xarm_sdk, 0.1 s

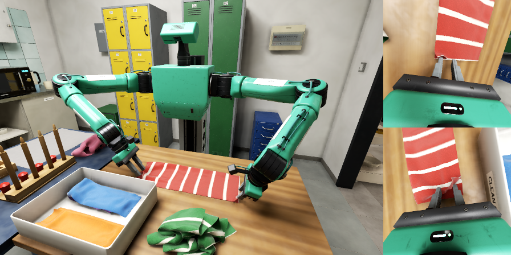R 499 -66 37, -7 55 -83, 100 0 -9, 30. L 512 370 30, -36 -31 -88, -93 4 36, 22. Base. Camera 1081 338 516, -89 -25 -38, -27 96 0
right.set_servo_cartesian([498.8, -66.5, 37.5, -174.1, -33.2, 86.6])
right.set_gripper_position(229)
left.set_servo_cartesian([511.8, 370.3, 30.0, 157.7, -17.6, -85.2])
left.set_gripper_position(169)
base.move(0.0, 0.0, 0.0)

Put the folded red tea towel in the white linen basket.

right.set_servo_cartesian([498.9, -70.3, 37.7, -174.1, -33.2, 86.6])
left.set_servo_cartesian([514.2, 371.0, 30.9, 157.7, -17.5, -85.2])
base.move(0.2, 0.0, 0.0)
